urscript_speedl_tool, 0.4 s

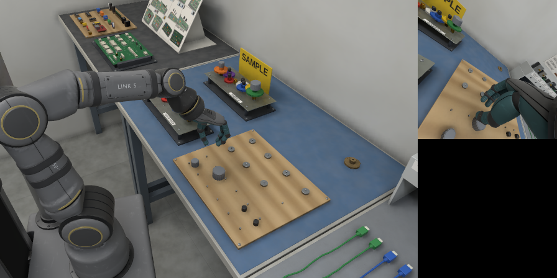R 16 583 695, 0 100 0, 99 0 13, 19, tips 13 24 105, 20 55 105, 6 55 105. Base. Camera 669, 1 64 77, 100 -1 0

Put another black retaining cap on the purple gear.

speedl(in_tool([-0.213, 0.088, 0.060, 0.01, 0.01, 0.60]), a=5)
rq_move(197)
set_thumb([0.000, 0.000, 0.000])
set_index([0.000, 0.000, 0.000])
set_middle([0.000, 0.000, 0.000])
set_base([0.000, 0.000, 0.000])
